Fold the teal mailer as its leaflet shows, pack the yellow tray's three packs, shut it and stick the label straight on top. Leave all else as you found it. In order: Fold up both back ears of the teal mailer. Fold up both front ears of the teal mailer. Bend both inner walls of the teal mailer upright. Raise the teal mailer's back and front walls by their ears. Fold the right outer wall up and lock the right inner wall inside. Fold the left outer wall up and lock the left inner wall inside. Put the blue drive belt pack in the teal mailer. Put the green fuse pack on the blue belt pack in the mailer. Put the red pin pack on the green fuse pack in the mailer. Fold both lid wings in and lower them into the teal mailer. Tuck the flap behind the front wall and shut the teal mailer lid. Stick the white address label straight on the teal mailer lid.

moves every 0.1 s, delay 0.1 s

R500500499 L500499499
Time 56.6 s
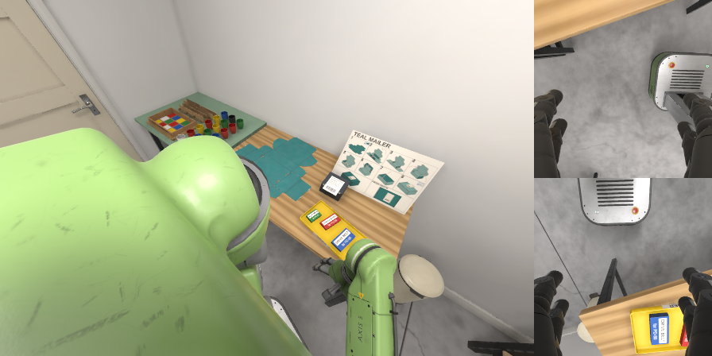C549 R553660276500600500446500584126t518426647i518574647m482574647r482426647e537616202 L465663348500600500553500415126t518574647i518426647m482426647r482574647e483617275 E557549

B500502500
B501505501
B502511502
B502517503
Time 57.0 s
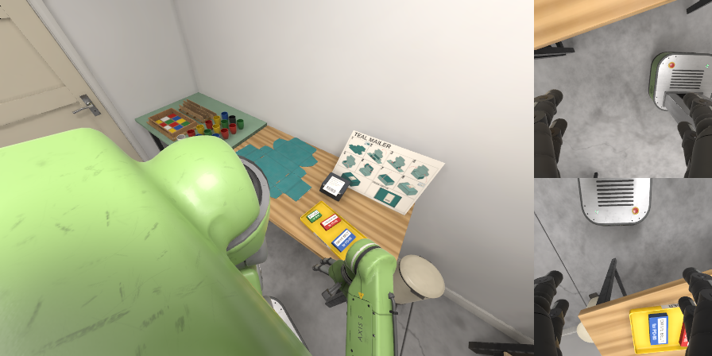C549 R553660276500600500446500584126t518426647i518574647m482574647r482426647e537616203 L465662348500600500553500415126t518574647i518426647m482426647r482574647e483617275 E557549

B503523504
B503529505
B504534506
B505539507
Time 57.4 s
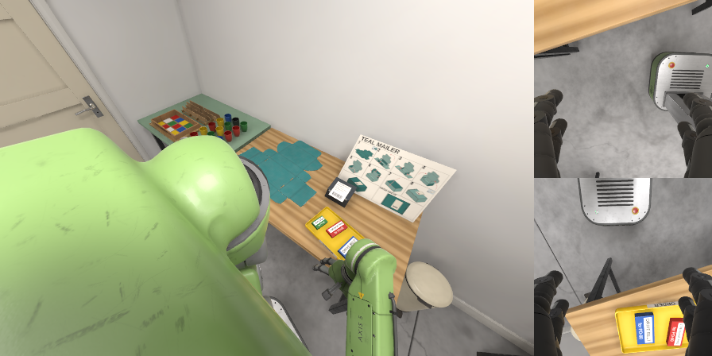C549 R553660276500600500446500584126t518426647i518574647m482574647r482426647e538616201 L465663348500600500553500415126t518574647i518426647m482426647r482574647e483617274 E557549

B505543508
B505547509
B506551509
B507554510
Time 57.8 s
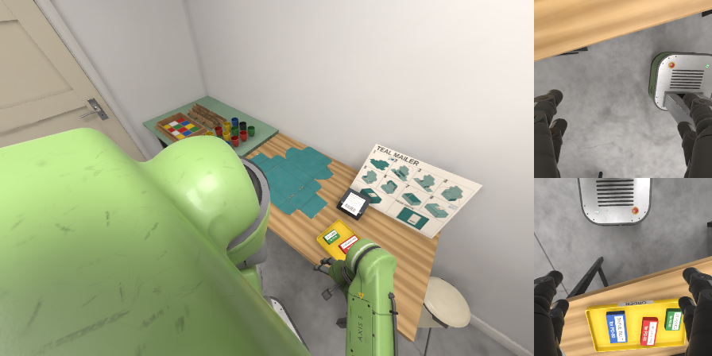C549 R553660276500600500446500584126t518426647i518574647m482574647r482426647e538616200 L465663348500600500553500415126t518574647i518426647m482426647r482574647e484617273 E557549

B507557510
B507560511
B507562511
B507564512
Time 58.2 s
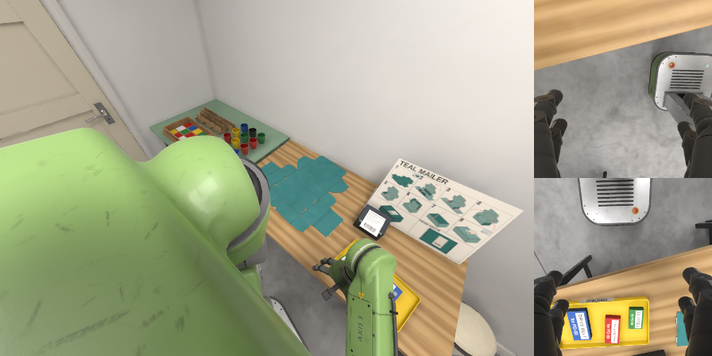C549 R553660276500600500446500584126t518426647i518574647m482574647r482426647e538616199 L465663348500600500553500415126t518574647i518426647m482426647r482574647e484617272 E557549

B508565511
B508566512
B508565512
B508565512
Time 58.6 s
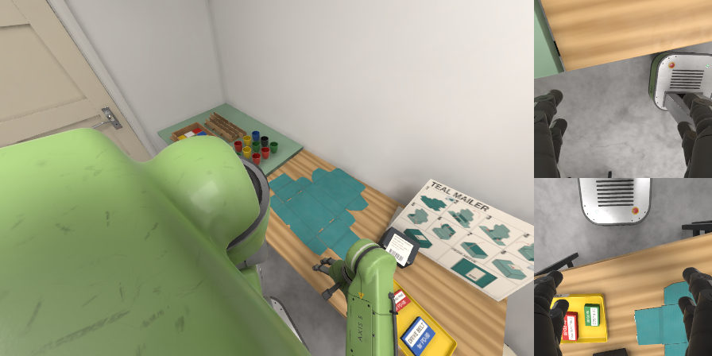C549 R553660275500600500446500584126t518426647i518574647m482574647r482426647e539616199 L465663348500600500553500415126t518574647i518426647m482426647r482574647e485617272 E557549

B508564511
B507563511
B507561511
B507558511
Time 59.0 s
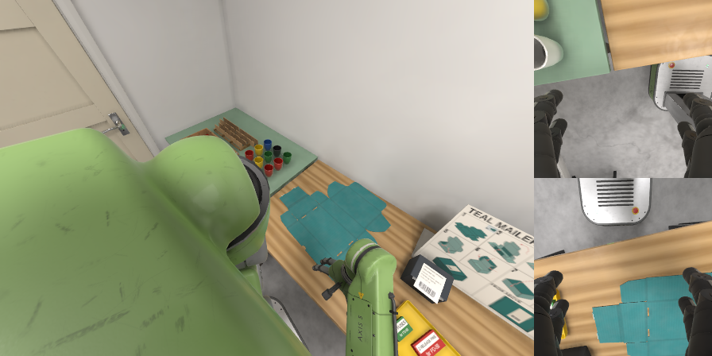C549 R553660275500600500446500584126t518426647i518574647m482574647r482426647e537616202 L465663347500600500553500415126t518574647i518426647m482426647r482574647e483617274 E557549

B507555510
B506552509
B505548508
R500499498 B505544508
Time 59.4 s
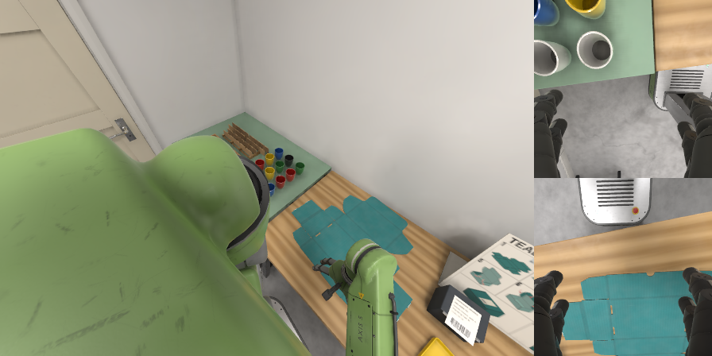C549 R553660275500600500446500584126t518426647i518574647m482574647r482426647e537616201 L465663347500600500553500415126t518574647i518426647m482426647r482574647e483617274 E557549

B505539507
B504535506
B504530505
B503524505
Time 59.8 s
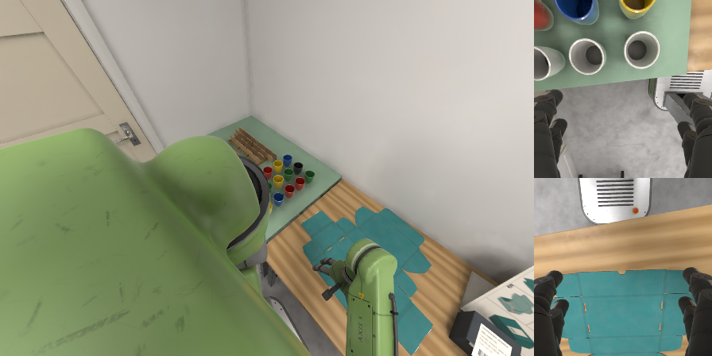C549 R553660275500600500446500584126t518426647i518574647m482574647r482426647e538616200 L465663347500600500553500415126t518574647i518426647m482426647r482574647e484617272 E557549

B502518504
B501513502
B501507501
hold
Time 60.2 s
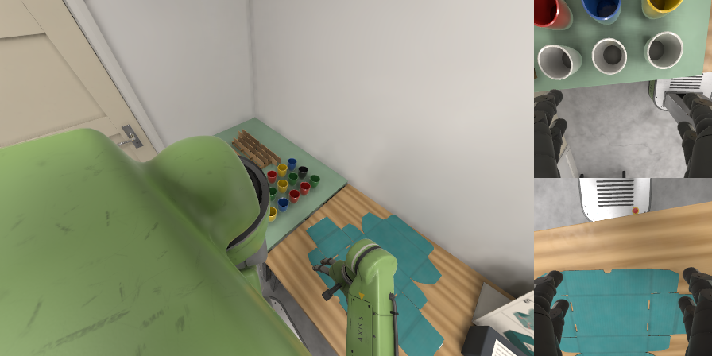C549 R553660275500600500446500584126t518426647i518574647m482574647r482426647e538616201 L465663347500600500553500415126t518574647i518426647m482426647r482574647e484617273 E557549

hold
hold
hold
hold
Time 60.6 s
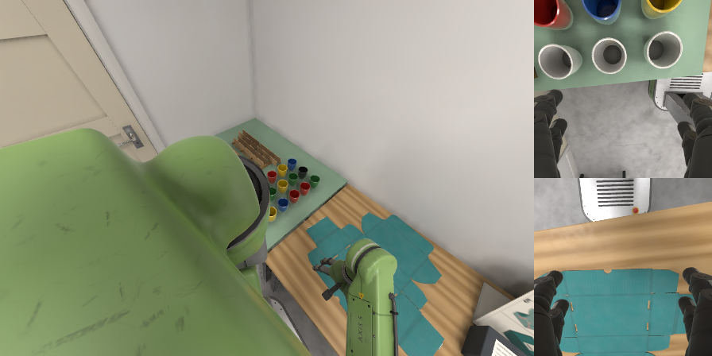C549 R553660276500600500446500584126t518426647i518574647m482574647r482426647e537616203 L465663348500600500553500415126t518574647i518426647m482426647r482574647e483617275 E557549

E499500
E485501
E459504
E425507
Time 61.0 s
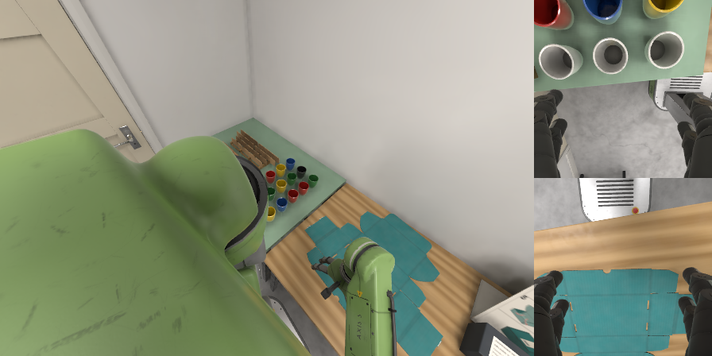C549 R552660277500600500444500583126t518426647i518574647m482574647r482426647e538616203 L462663347500600500556500417126t518574647i518426647m482426647r482574647e482617274 E556549

E393510
E370512
E360512
E364512
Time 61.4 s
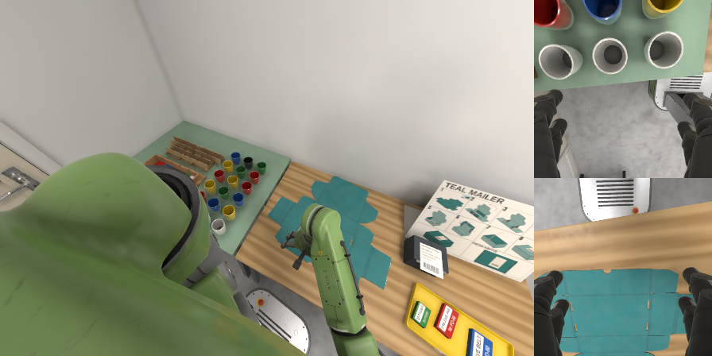C552 R526659296500600500414500551126t518426647i518574647m482574647r482426647e545615224 L415662320500600500586500449126t518574647i518426647m482426647r482574647e464616264 E530552

E382510
E413508
hold
hold
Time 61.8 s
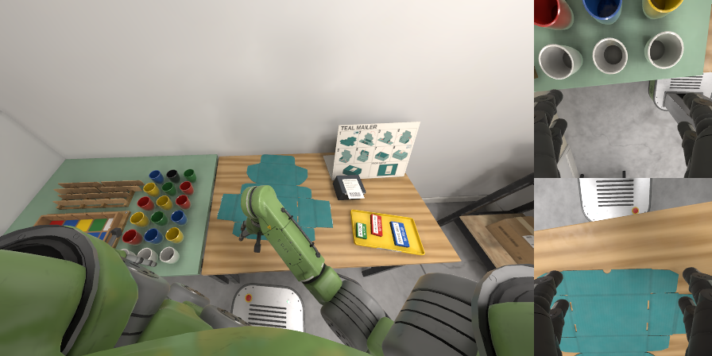C554 R492658302500600500400500505126t518426647i518574647m482574647r482426647e542614247 L382661272500600500600500495126t518574647i518426647m482426647r482574647e452616244 E503554

hold
hold
hold
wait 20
R506500505t500504500i500496500m500496500r500504500 Lt500496500i500504500m500504500r500496500
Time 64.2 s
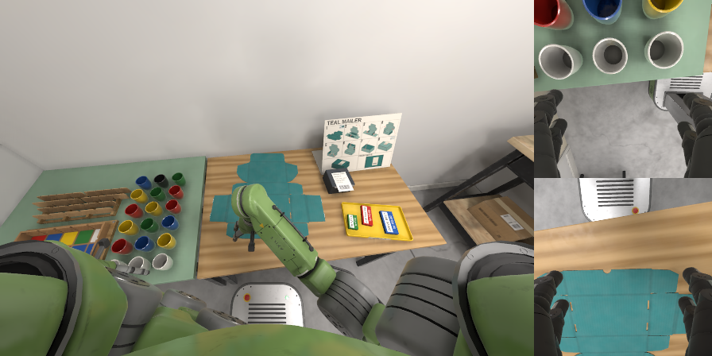C554 R488658301500600500400500501126t518426647i518574647m482574647r482426647e542614249 L380661266500600500600500499126t518574647i518426647m482426647r482574647e451616242 E500554

R513501513500500501500t500509500i500491500m500491500r500509500 Lt500490500i500510500m500510500r500490500
R522502524500500502500t500512500i500488500m500488500r500512500 Lt500488500i500512500m500512500r500488500
R529503533500500502500t500510500i500489500m500489500r500511500 Lt500490500i500511500m500511500r500489500
R534504539500500502500t500507500i500489500m500489500r500511500 Lt500493500i500511500m500511500r500489500
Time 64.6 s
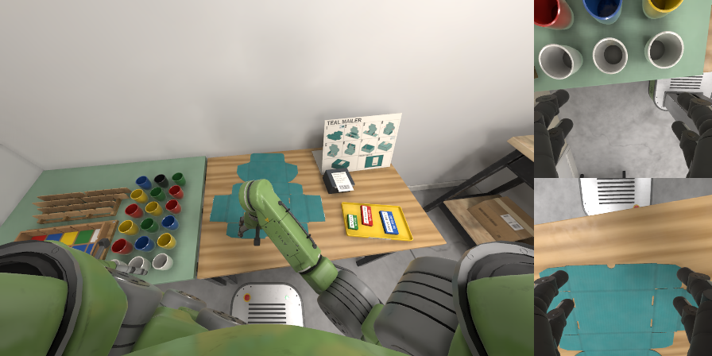C554 R495659309498600500400498501111t518436647i518563647m482563647r482437647e542614251 L380661266500600500600500499111t518563647i518437647m482437647r482563647e451616242 E500554

R536504541500500502500t500506500i500489500m500489500r500511500 Lt500494500i500511500m500511500r500489500
R537504542501500502500t500505500i500489500m500489500r500511500 Lt500495500i500511500m500511500r500489500
R537503543501500502500t500506500i500489500m500489500r500511500 Lt500494500i500511500m500511500r500489500
R537503542501500502500t500507500i500489496m500489496r500511496 Lt500493500i500511496m500511496r500489496
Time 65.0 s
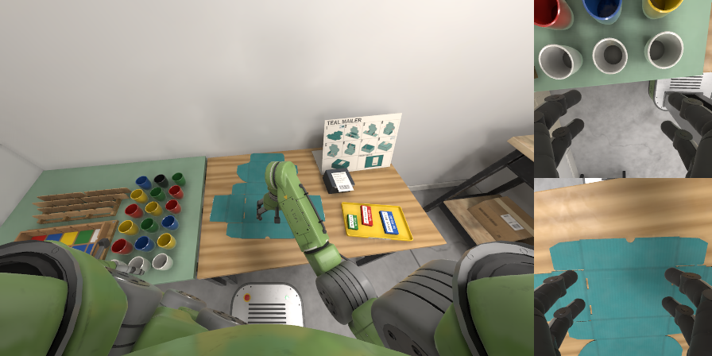C554 R508660324495600499400495501093t518444647i518552647m482552647r482448647e542614256 L380661266500600500600500499092t518556647i518448647m482448647r482552647e451616242 E500554

R537503542501500502500t500508500i500489492m500489492r500511492 Lt500492500i500511492m500511492r500489492
R537504542501500502500t500509499i500488486m500488486r500512486 Lt500492500i500512486m500512486r500488486
R537504542501500502500t500509496i500490487m500490487r500510487e507493532 Lt500491496i500510487m500510487r500490487
R537503542501500502500t500509492i500496493m500496493r500504493 Lt500491492i500504493m500504493r500496493
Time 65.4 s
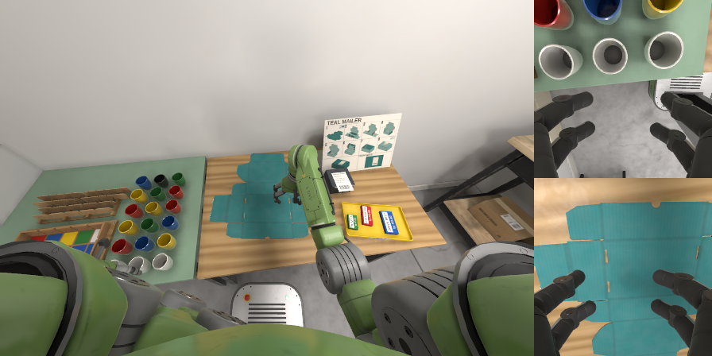C554 R523662342491600499400491500069t518453647i518537640m482537640r482463640e543613268 L380661266500600500600500499069t518548647i518463639m482463639r482537639e451616242 E500554

R536503541501500502500t500509490i500498496m500498496r500502496 Lt500491490i500502496m500502496r500498496
R535503540501500502500t500507491 Lt500493491
R532503537501500502500
R524501528t500502495 Lt500497496
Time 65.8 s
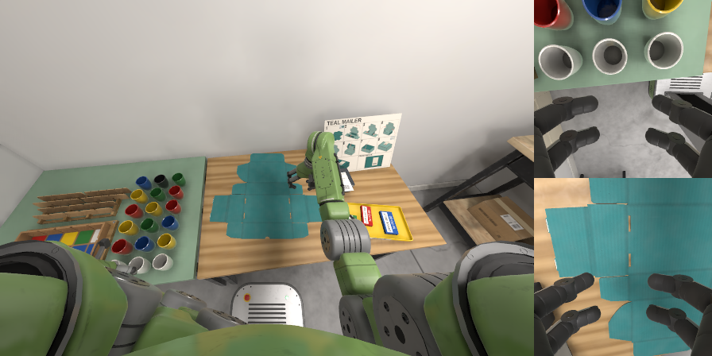C554 R539664360488599499401488500051t518464637i518532631m482532631r482468631e548610284 L380661266500600500600500499052t518536637i518468631m482468631r482532631e451616242 E500554

R516500518t500503496 Lt500497495
R507500508t500502500i500497499m500497499r500503499 Lt500498500i500503499m500503499r500497499
R502499502501500500500t500504501i500492497m500492497r500508497 Lt500496500i500509497m500509497r500491497
Rt500501499i500501500m500501500r500499500 Lt500499499i500500501m500500501r500500501
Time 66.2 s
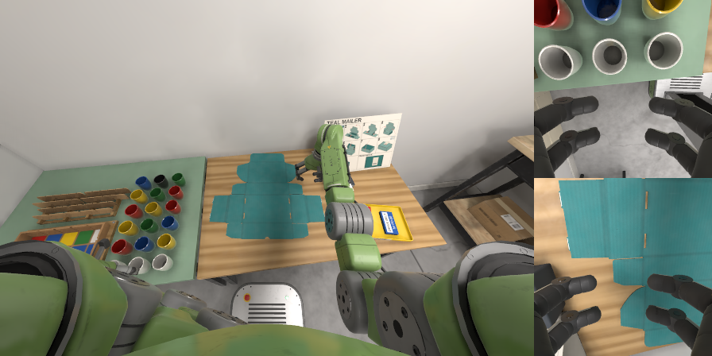C555 R546665369487599499401487500048t518468632i518531631m482531631r482469631e550607292 L380661266500600500600500499047t518532632i518469630m482469630r482531630e451616241 E500554

Ri500502501m500502501r500498501 Li500497501m500497501r500503501
hold
R500500499
R500500498i500501500m500501500r500499500 L501499499i500499500m500499500r500501500
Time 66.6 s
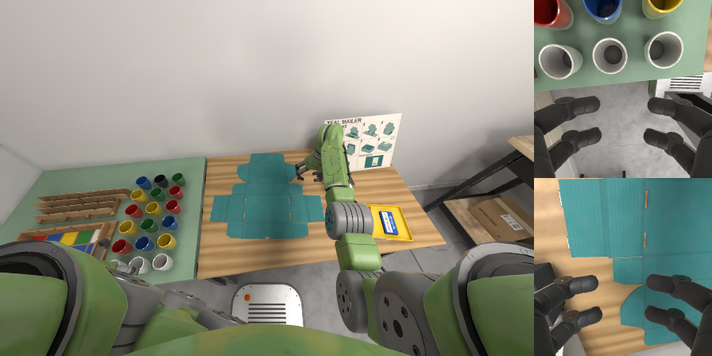C554 R546665369486599500401486500046t518469631i518530630m482530630r482470630e551607292 L380661266500600500600500499046t518531631i518469631m482469631r482531631e451616242 E500554

hold
hold
hold
hold
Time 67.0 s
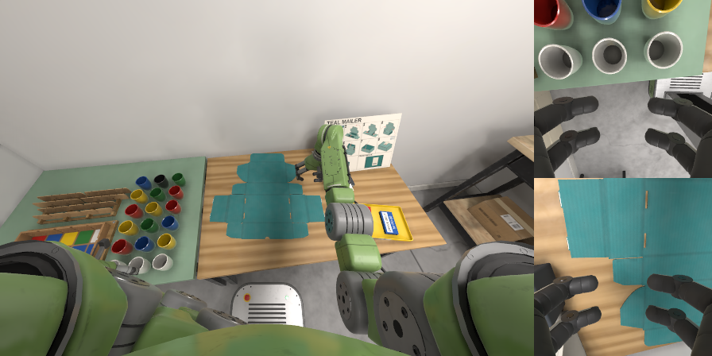C554 R546665369486599500401486500047t518469631i518531631m482531631r482469631e551607292 L380661266500600500600500499047t518531631i518468631m482468631r482532631e451616242 E500554

L501501503501501500500
L502503509503502500500
L503505516506503499500
L505506522509504499500
L507508529511505498500
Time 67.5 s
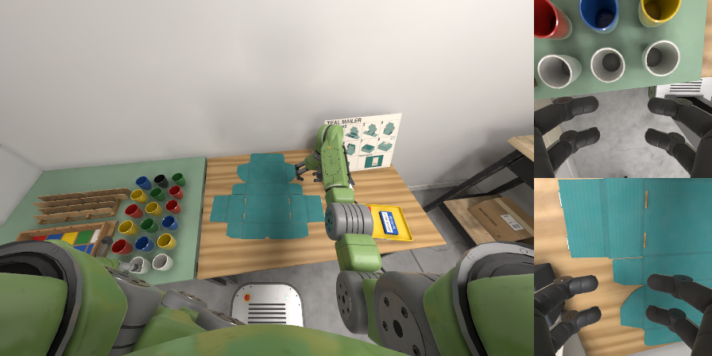C554 R546665369486599500401486500047t518469631i518531631m482531631r482469631e551607292 L381662270501600504600500497047t518531631i518468631m482468631r482532631e451616242 E500554

L508509536514506498500
L511508543516507498500
L514508548518507498500
L517506553520507497500
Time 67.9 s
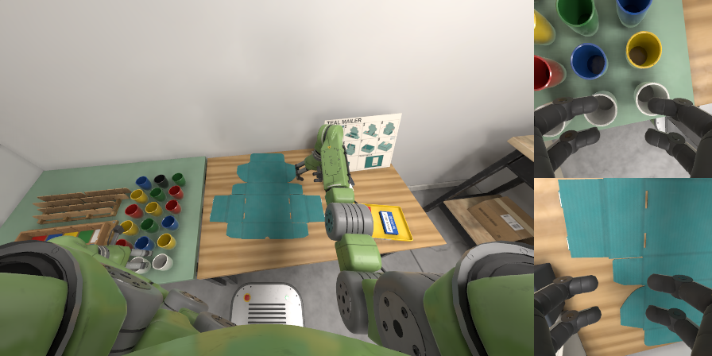C554 R546665369486599500401486500047t518469631i518531631m482531631r482469631e551607292 L385666286504597522599498488047t518531631i518468631m482468631r482532631e451618241 E500554

L520503556523507496500
L523500559525507496500
L526497560526506495500
L528494560527504495500
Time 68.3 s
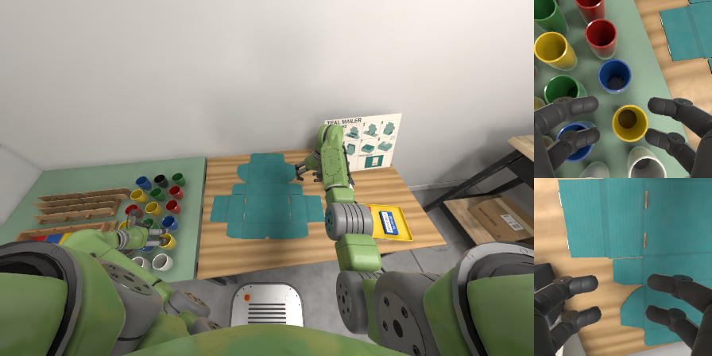C554 R546665368486599500401486500047t518469631i518531631m482531631r482469631e551607292 L395667314514584553597499476047t518531631i518468631m482468631r482532631e451623241 E500554

L528490559528503494500
L527486556529501493500
L526484552528498492500
L523483547527495491500
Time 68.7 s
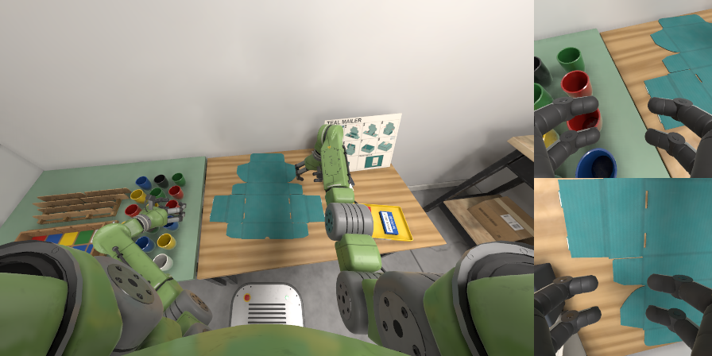C554 R546665368486599500401486500047t518469631i518531631m482531631r482469631e551607292 L405663336522560577596500472047t518531631i518468631m482468631r482532631e452626240 E500554

L519484543525493491500
L515486538522490491500
L512489534518488490500
L510494530514487491500
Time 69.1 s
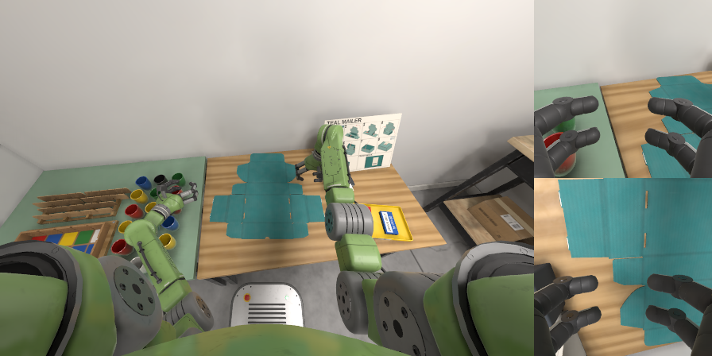C554 R546665368486599500401486500047t518469631i518531631m482531631r482469631e551607292 L413656356519527594598496481047t518531631i518468631m482468631r482532631e452631239 E500554

L510497528511486492500
L512498527509486493500
L516497525506486494500
L520495522505487495500
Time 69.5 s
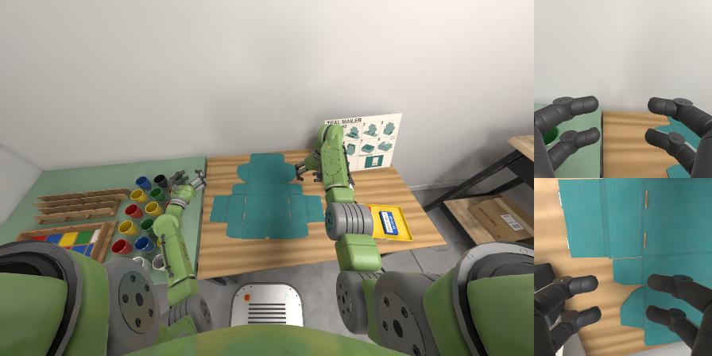C554 R546665368486599500401486500047t518469631i518531631m482531631r482469631e551607292 L417654369503510599599485498047t518531631i518468631m482468631r482532631e451634239 E500554

L525493519504487496500
L528492516504488496500
L530491511504488496500
L531492506504488494500
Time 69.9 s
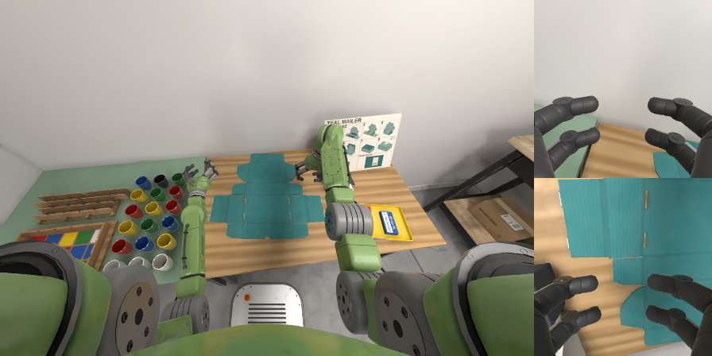C554 R546665368486599500401486500047t518469631i518531631m482531631r482469631e551607291 L427651378485504599596478515047t518531631i518468631m482468631r482532631e449636241 E500554

L528493502504487492500
L522494499504486489500
L512498497503484484500
L500505497503481477500
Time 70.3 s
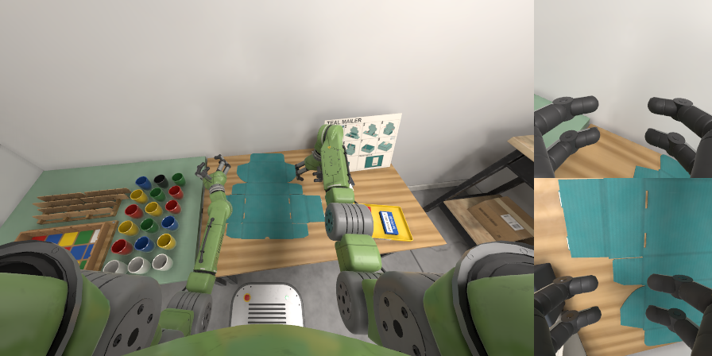C555 R546665368486599500401486500047t518469631i518531631m482531631r482469631e550607291 L438648379467502594589467531047t518531631i518468631m482468631r482532631e449639244 E500554

L489513497502477470500
L481520497501474465500
L477527496500471461500
L478531495500468458500
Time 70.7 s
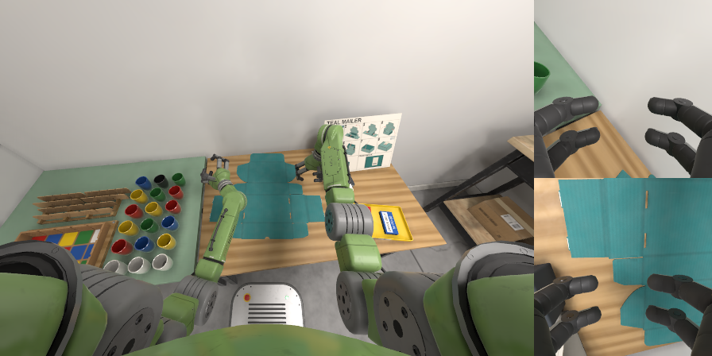C554 R546665368486599500401486500047t518469631i518531631m482531631r482469631e550607291 L434654378443518580554435553047t518531631i518468631m482468631r482532631e452638253 E500554

L483532493500467457500
L490530492499467457500
L499526491498467458500
L508519491497468460500
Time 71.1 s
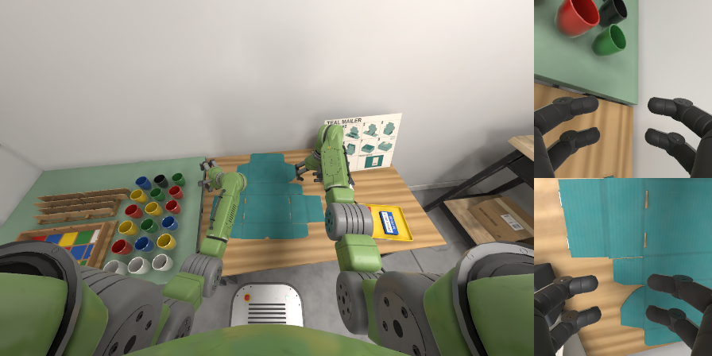C555 R546665368486599500401486500047t518469631i518531631m482531631r482469631e550607291 L427669375435557550480423561047t518531631i518468631m482468631r482532631e454634267 E500554

L515513491496470463500
L519505493495473466500
L523498494495475469500
L524492495494477472500
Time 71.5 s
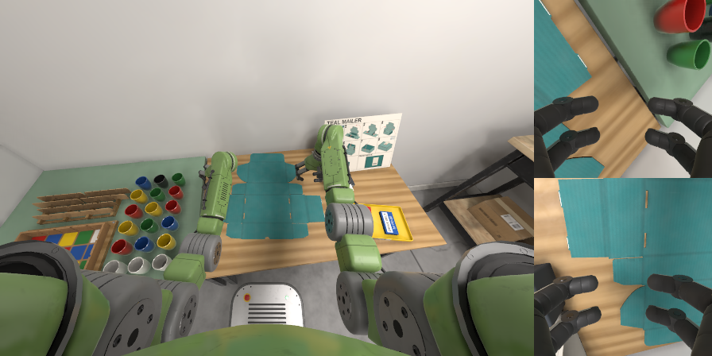C555 R546665368486599500401486500047t518469631i518531631m482531631r482469631e550607291 L433676371460589523422454542047t518531631i518468631m482468631r482532631e452628280 E500554

L523489496494480475500
L522485497494483477500
L520484498495486480500
L517484498495489484500
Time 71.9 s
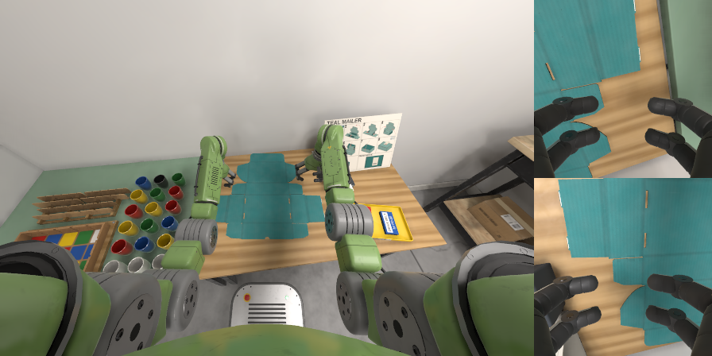C555 R546665368486599500401486500047t518469631i518531631m482531631r482469631e550607291 L445672369491599507402490517047t518531631i518468631m482468631r482532631e449622288 E500554

L514486498496491487500
L510488498497493490500
L507491498497496493500
L504494499498498496500
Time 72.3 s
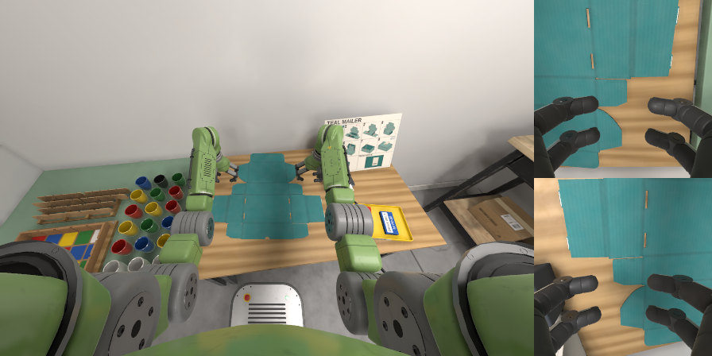C555 R546665368486599500401486500047t518469631i518531631m482531631r482469631e551607291 L451666368510599501401510502047t518531631i518468631m482468631r482532631e447619292 E500554

hold
hold
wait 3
L499499498
hold
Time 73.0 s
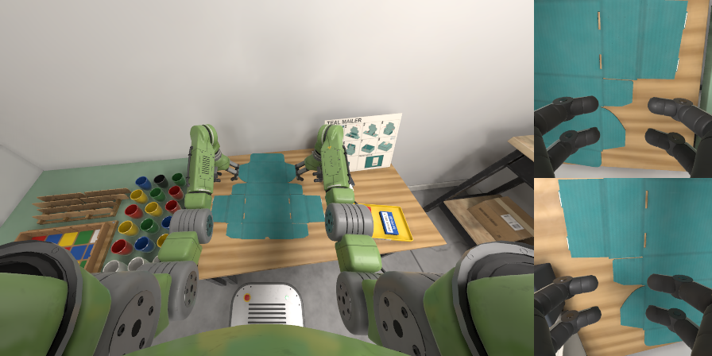C555 R546665368486599500401486500047t518469631i518531631m482531631r482469631e551607291 L452665368514599500401514500047t518531631i518468631m482468631r482532631e447618293 E500554

hold
hold
R500501499 L500501499
R500506499e500507501 L500506499e500507501
R500514498e500515501 L500513498e500515501
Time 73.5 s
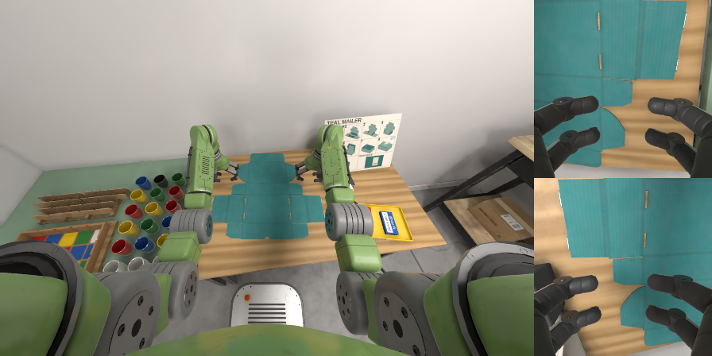C555 R546665368486599500401486500047t518469631i518531631m482531631r482469631e551608291 L452665368514599500401514500047t518531631i518468631m482468631r482532631e447618293 E500554

R500521498e500521501 L500521498e500520501
R500525499e500523501 L500526499e500522501
R500525499e500524501 L500526499e500523501
R500524499e500523501 L500523499e500523501
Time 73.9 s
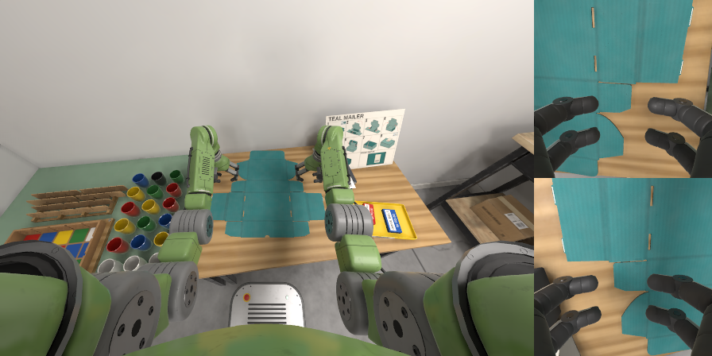C555 R546666368486599500401486500047t518469631i518531631m482531631r482469631e550608291 L452666368514599500401514501047t518531631i518468631m482468631r482532631e447619292 E500554

R500522499e500522501 L500521499e500523502
R500522499e500523501 L500522499e500523502
R500522499e500523501 L500522499e500523501
R500522499e500523501 L500522499e500522501
